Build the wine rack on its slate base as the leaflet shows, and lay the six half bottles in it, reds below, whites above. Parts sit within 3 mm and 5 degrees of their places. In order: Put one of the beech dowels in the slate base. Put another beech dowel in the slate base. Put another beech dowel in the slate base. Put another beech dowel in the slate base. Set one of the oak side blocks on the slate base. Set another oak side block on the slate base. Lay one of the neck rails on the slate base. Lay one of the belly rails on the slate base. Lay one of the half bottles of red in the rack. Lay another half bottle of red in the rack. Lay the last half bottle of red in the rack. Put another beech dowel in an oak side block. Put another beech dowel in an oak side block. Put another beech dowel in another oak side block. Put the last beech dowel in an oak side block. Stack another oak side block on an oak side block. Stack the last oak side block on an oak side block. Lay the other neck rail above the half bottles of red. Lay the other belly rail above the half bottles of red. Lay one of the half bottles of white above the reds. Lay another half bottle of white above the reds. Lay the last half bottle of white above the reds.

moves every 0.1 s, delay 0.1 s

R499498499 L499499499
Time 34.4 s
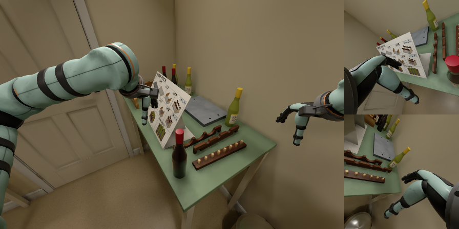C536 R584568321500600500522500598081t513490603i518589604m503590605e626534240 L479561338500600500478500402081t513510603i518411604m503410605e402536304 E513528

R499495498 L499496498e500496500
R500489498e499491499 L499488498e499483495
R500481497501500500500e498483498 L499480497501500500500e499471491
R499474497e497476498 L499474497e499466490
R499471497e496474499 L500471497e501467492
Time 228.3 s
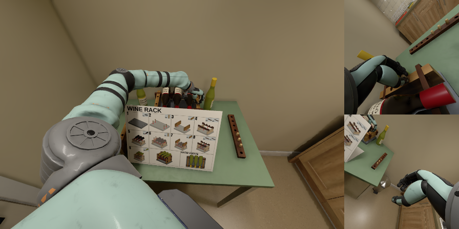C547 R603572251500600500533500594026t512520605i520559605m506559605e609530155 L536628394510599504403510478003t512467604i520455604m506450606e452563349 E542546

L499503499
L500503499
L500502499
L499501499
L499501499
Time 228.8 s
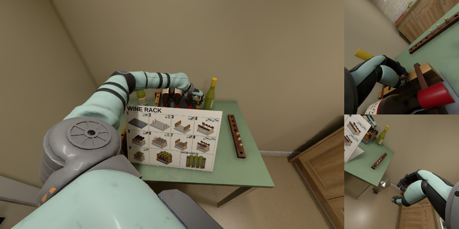C547 R603572251500600500533500594026t512520605i520559605m506559605e609530155 L536630394510599504403510478002t513467604i520455604m506450606e453564349 E542546

hold
L499499499
hold
Lt502488496i499502500m498513494
hold
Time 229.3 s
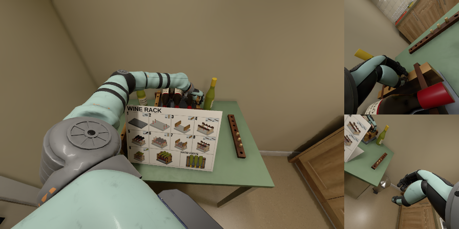C547 R603572251500600500533500594026t512520605i520559605m506559605e609530155 L536630394510599504403510478002t513467604i520455604m506450606e453564349 E542546

hold
Li499503499m499513493
Lt500490497i499503499m500510495
Lt500496499i500501499m500504498
Lt499501500i500499500m501499500
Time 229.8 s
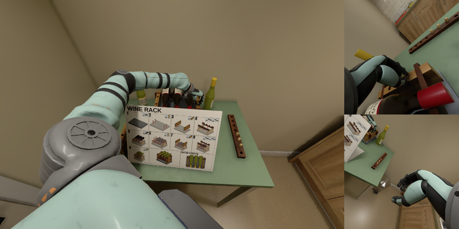C547 R603572251500600500533500594026t512520605i520559605m506559605e609530155 L536629394510599504403510478002t514467604i520454605m504452605e453564349 E542546

Lt499501500m500498500
Lt499502500i500498500m500498500
L499498499t500503500i500497500m500498500
L499497499t500507500i500494500m500495500
L499489500t499511500i500489500m501491500
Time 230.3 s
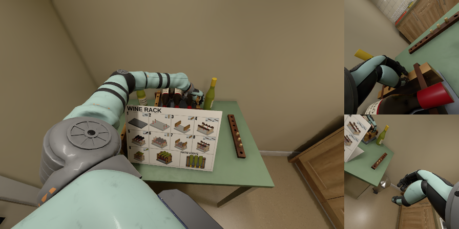C547 R603572251500600500533500594026t512520605i520559605m506559605e609530155 L536629394510599504403510478008t514470604i520451605m504448606e452564349 E542546

L500480498t499508500i500492500m501494500
L505472491500496500500m501498500
L512465484500491500500
L519465476499487500500
L525467470499484500500
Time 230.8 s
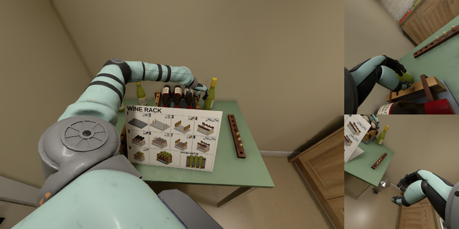C547 R603572251500600500533500594026t512520605i520559605m506559605e609530155 L540617389509599505405510470024t513478604i520442605m505442606e451554350 E542546

L527471468498482500500
L527476469498481500500
L527482469499481500500
L527487469499481500500
L526494470498481500500
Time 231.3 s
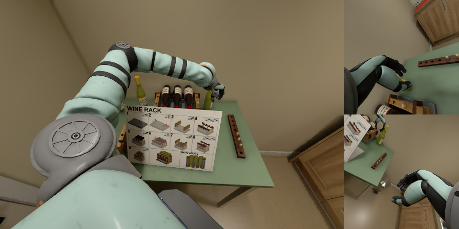C547 R603572251500600500533500594026t512520605i520559605m506559605e609530155 L554604372507600506421509440024t513479604i520442605m505442606e459543351 E542546

L526501470498482500500
L526509469499482501500e543504494
L526516469499482501500e548507490
L526523470498482501500e549511486
L524528471498482501500e549515482
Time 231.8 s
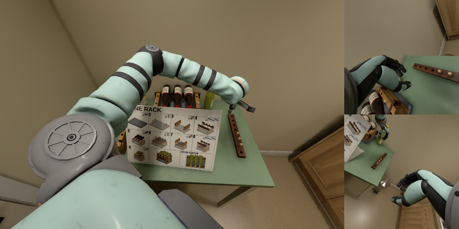C547 R603572251500600500533500594026t512520605i520559605m506559605e608530155 L569609356504600504446506416024t513479604i520442605m505442606e481544348 E542546

L522535471498483501500e546524479
L521537473499484500500
L519537475499485500500
L517536477499486501500
L514532481499489501500
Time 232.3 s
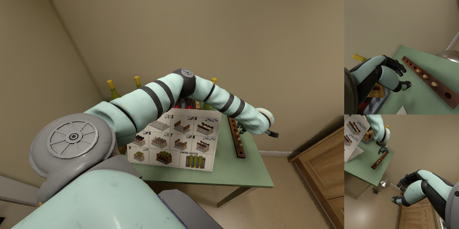C547 R603573251500600500533500594026t512520605i520559605m506559605e608530156 L581629341501600502474502403024t513479604i520442605m505442606e505557336 E542546

L511527484499491500500
L508520488499493499500
L505514492500495499500
L502508496
L499502499500499500500
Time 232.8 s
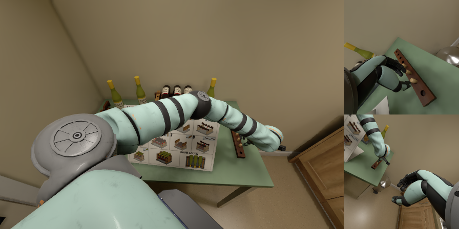C547 R603573251500600500533500594026t512520605i520559605m506559605e608530156 L587642335500600501488501401024t513479604i520442605m505442606e516568323 E542546

hold
hold
hold
L499498499
hold
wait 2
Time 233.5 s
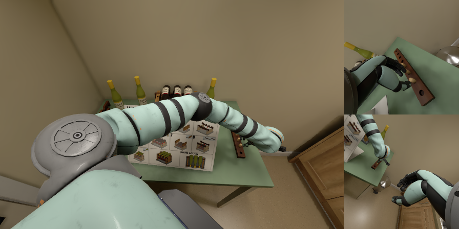C547 R603573251500600500533500594026t512520605i520559605m506559605e608530156 L587642334500600501489501401024t513479604i520442605m505442606e516569322 E542546

hold
hold
L497499501
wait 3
L498509500
L498519500
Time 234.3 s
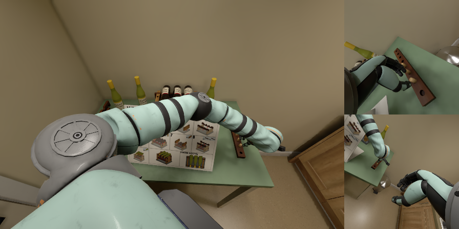C547 R603573251500600500533500594026t512520605i520559605m506559605e608530156 L587643335500600501489501401024t513479604i520442605m505442606e516569323 E542546

L499518500500500499500
L499513499
L498506499
hold
hold
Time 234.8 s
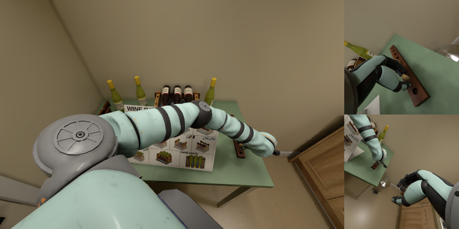C547 R603573251500600500533500594026t512520605i520559605m506559605e608530156 L587651334500600500489500401024t513479604i520442605m505442606e516574319 E542546

hold
hold
hold
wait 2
L499499500
L500499500499500500500
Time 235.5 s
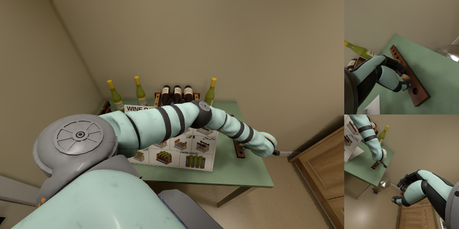C547 R603573251500600500533500594026t512520605i520559605m506559605e608530156 L587651334500600501489501401024t513479604i520442605m505442606e516574319 E542546

L500499500
hold
hold
hold
hold
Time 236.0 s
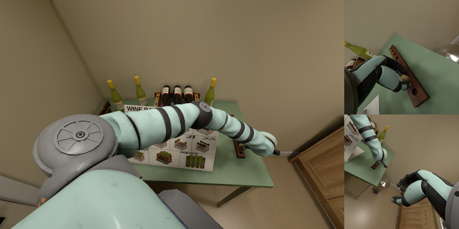C547 R603573251500600500533500594026t512520605i520559605m506559605e608530156 L587651335500600500489500401024t513479604i520442605m505442606e517574319 E542546

Lt500495500i500504500m500506500
hold
Li500505500m500506499
Lt500496500i500505500m500506499
Lt500496500i500505500m500506500
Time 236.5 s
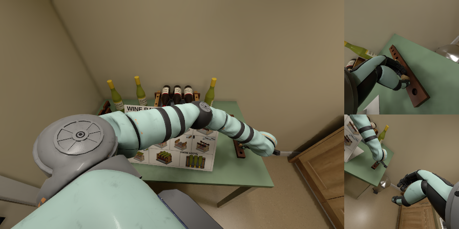C547 R603573251500600500533500594026t512520605i520559605m506559605e608530156 L587651335500600500489500401014t513474604i520446605m505448605e517574319 E542546

Li499505500
Lt499496500i499505500m500505500
Lt499501500i500505500m500500499
Li500505500m500499499
Lt500495499i500501500m500503499
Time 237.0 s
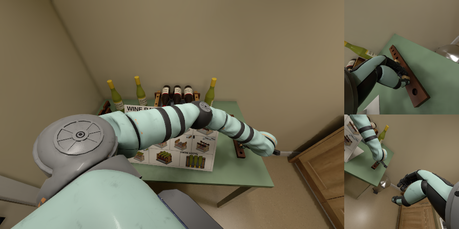C547 R603573251500600500533500594026t512520605i520559605m506559605e608530156 L587651335500600500489500401008t513473605i520453606m505452606e517574319 E542546

Lt501488497i499502499m500506498
Lt502486496i499502498m499507498
L498492500t501488496i499504498m499507497
L498480500t501490497m499508497
L496468506500499501500e498478513
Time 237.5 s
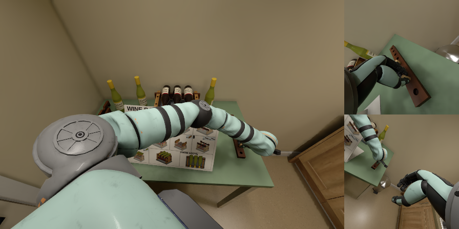C547 R603573251500600500533500594026t512520605i520559605m506559605e608530156 L587649334500600500489500401004t514469604i520453605m505452606e516574319 E542546

L492459514499498502500t500490497i499505498m500508496e495472518
L487456523497498503500t500488496m500508496e489472522
L483459531496498504500t500487495i498506498m500509496
L478467537496498503500t500486495
L474479542497498502500
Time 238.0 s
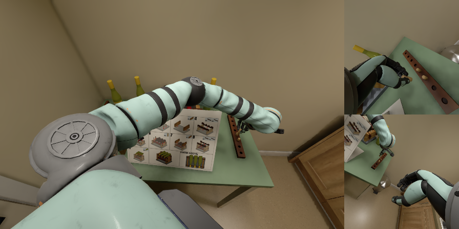C547 R603573251500600500533500594026t512520605i520559605m506559605e608530156 L581628346496600496492496400004t514469604i520454605m506453606e511560330 E542546

L472488545498499501500m499510495
L470495546498499500500
L469497546498499499500t500489496i499505498m499509496
L469496546t499491497i499504498m499507496
L469493545500500498500
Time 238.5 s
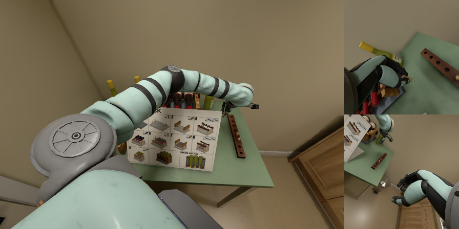C547 R603573251500600500533500594026t512520605i520559605m506559605e608530155 L566624370495600491494491401004t514469604i520454605m505453606e496557341 E542546

L470489544500500497500m500507496e474494512
L469488543501500498500e477494510
L468489543502499498500e478497508
L468493542503499498500e481500506
L469500539504499499500e486503504
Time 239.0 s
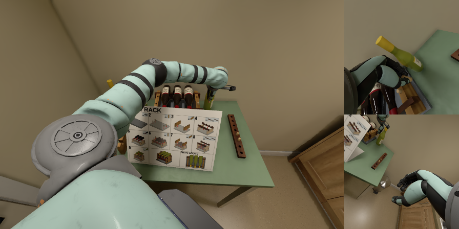C547 R603572251500600500533500594026t512520605i520559605m506559605e608530155 L550619395499600493494493400004t513470604i519454605m505453606e482554347 E542546

L473504533504499500500
L476506527504499500500t499489496m499508496
L483506519t499490497m499507497
L489507511502500500500
L494505505
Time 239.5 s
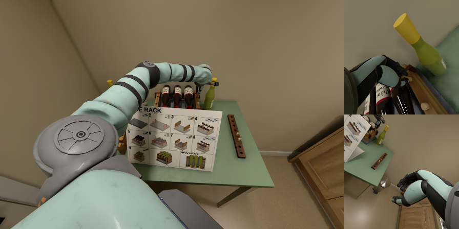C547 R603572251500600500533500594026t512520605i520559605m506559605e608530155 L538623410500600498495498400004t513470604i519454605m505453606e476557349 E542546

L497502501i500503499
hold
L499498499
hold
hold
hold
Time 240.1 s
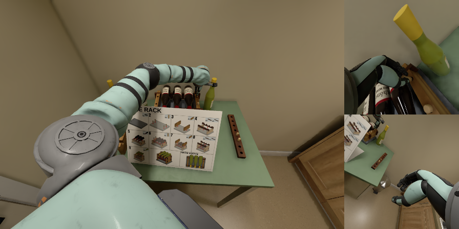C547 R603572251500600500533500594026t512520605i520559605m506559605e608530155 L537624411500600499495499400004t513469604i520454605m505453606e475558349 E542546

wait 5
L500499499
hold
hold
hold
L500498500499500501500
L502499501498500505500
L503500500498500505500t498491497m500508496
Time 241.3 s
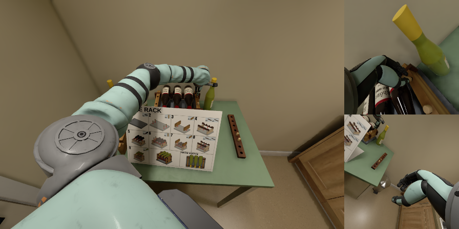C547 R603572251500600500533500594026t512520605i520559605m506559605e608530155 L537624412499600499495498400004t513469604i520454605m505453606e477558348 E542546

L502500499
L500501499500500501500
L498502499
L498501499
L498502500t499490497i499504499
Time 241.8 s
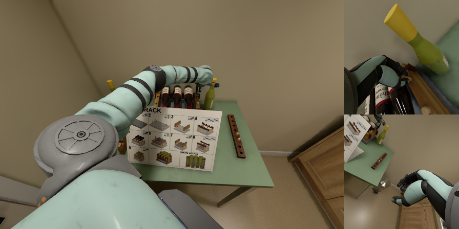C547 R603572251500600500533500594026t512520605i520559605m506559605e608530155 L538625412494600497495496400004t513470604i520454605m505453606e481560347 E542546

L499504500t499488496m500509496
L499499499t500486495i498505498m500510495
hold
L499499500
Li499505498m499509495
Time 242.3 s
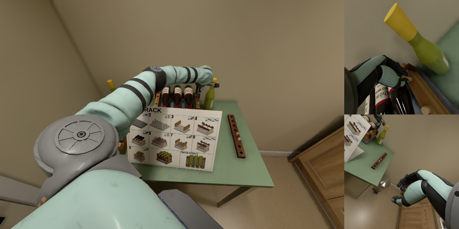C547 R603572251500600500533500594026t512520605i520559605m506559605e608530156 L538625412494600497495496400004t512470604i519454605m506453606e481560347 E542546

hold
hold
L498496500
L498494500501500500500
L498494500
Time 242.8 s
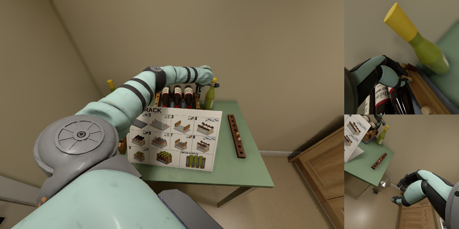C547 R603572251500600500533500594026t512520605i520559605m506559605e608530155 L538625412494600497495496400004t512470604i519454605m505453605e481560347 E542546

hold
L499498499
hold
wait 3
L499499499500500501500
L499500499501500503500
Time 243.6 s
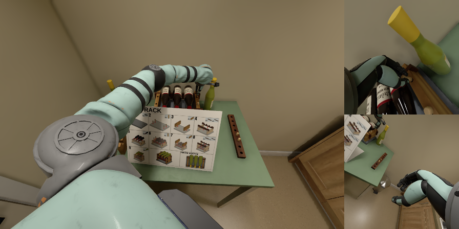C547 R603572251500600500533500594026t512520605i520559605m506559605e608530155 L538624412494600497495497400004t512470604i520454605m505453605e480559347 E542546

L499501499502500503500
L499502499
L499502499
L499502499
L499502499t502486495
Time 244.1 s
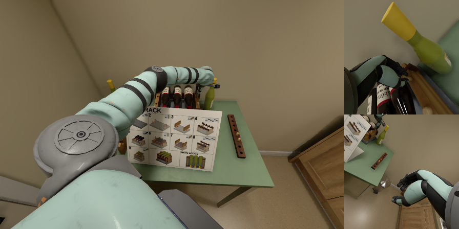C547 R603572251500600500533500594026t512520605i520559605m506559605e608530155 L538625412490600499495499400004t512470604i520454605m505453605e482560347 E542546

L499502499
L499502499
L499503499
L499503499t500488495i499504498m500508496
L499503499t500490497i499503499m500507497
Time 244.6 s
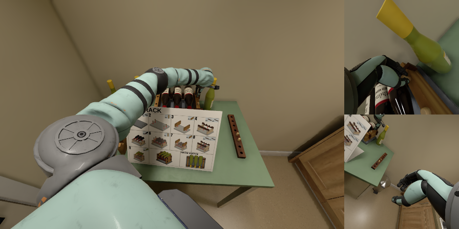C547 R603572251500600500533500594026t512520605i520559605m506559605e608530155 L538627412490600499495499400004t513470604i520454605m505453605e483561346 E542546

L499504499
L499504499i499504499
L499502499t500489496
Li499505498m500508496
Lt500487495i499505498
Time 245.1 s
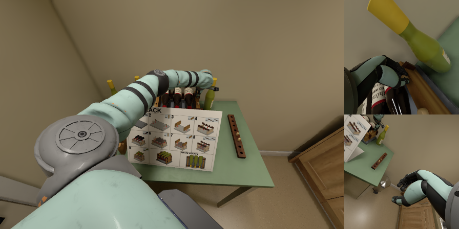C547 R603572251500600500533500594026t512520605i520559605m506559605e608530155 L538630412490600499495499400004t513470605i519454605m505453606e484563346 E542546

Lt501486495i499506498m499509496
hold
L500500498t500493498i499503499m500505498
Lt500501500i500499500m501499500
Lm501498500
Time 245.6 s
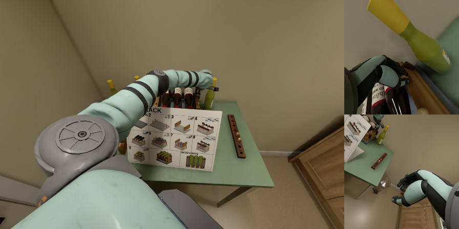C547 R603572251500600500533500594026t512520605i520559605m506559605e608530155 L538630412490600499495499400004t513470604i520454605m505453606e484563346 E542546

Lt500502500i500498500m500498500
L499499499t500502500i500497500m500498500
Lt500503500i500496500m500498500
L499493500t500509500i500489500m500490499
L499485499t500509500i500488501m500490499
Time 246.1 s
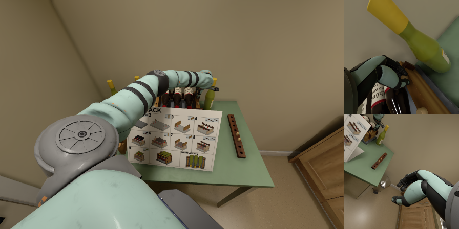C547 R603572251500600500533500594026t512520605i520559605m506559605e608530155 L538630412490600499495499400010t513473605i519452605m505450606e484563346 E542546

L503479493499501499500t500505500i500492501m500493500
L509477481496502498500t500501500i500498500m500499500
L515481470492504497500
L520488461490505496500
L523493457490504497500e504492500
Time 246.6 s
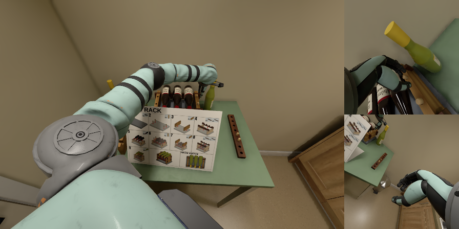C547 R603572251500600500533500594026t512520605i520559605m506559605e608530155 L542621405493600494492493401025t513480605i519442605m505442605e480557348 E542546

L525495456490502499500
L528497457491499502500
L530498458493498503500
L532500460495497504500
L533500461497496504500
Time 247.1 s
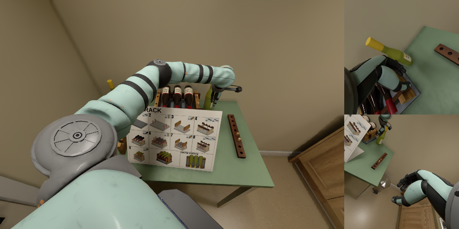C547 R603572251500600500533500594026t512520605i520559605m506559605e608530155 L557619381493597478490478403025t513479605i519442605m505442605e487554346 E542546

L534502462500496503500
L535504463502497502500
L534508463504498501500
L531514464506499500500
L527519466508500497500
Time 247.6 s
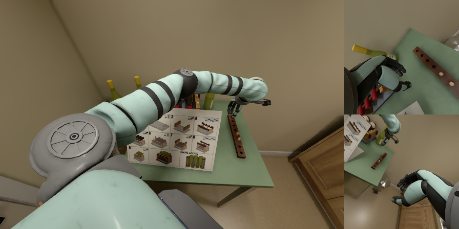C547 R603572251500600500533500594026t512520605i520559605m506559605e608530155 L576622360489597478497478403025t513479605i519442605m505442605e507557334 E542546

L522525469510502495500e520513477
L516528475510504494500e513514482
L509527481509504494500e507515487
L504523486507504495500
L502517490505503496500
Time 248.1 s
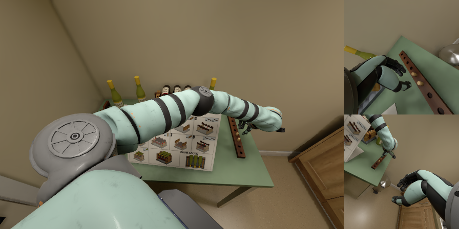C547 R603572251500600500533500594026t512520605i520559605m506559605e608530156 L588636346496600495493495400025t513479605i519442605m505442605e517565323 E542546

L501511493503502497500
hold
hold
hold
hold
hold
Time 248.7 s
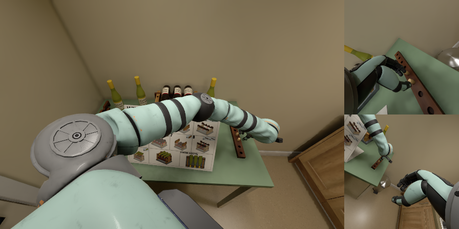C547 R603573251500600500533500594026t512520605i520559605m506559605e608530156 L589642343500600500489500401025t513479605i519442605m505442605e517568321 E542546

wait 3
L498499500
hold
L498498501
hold
L498498500
hold
L498500500
L496509499501500500500
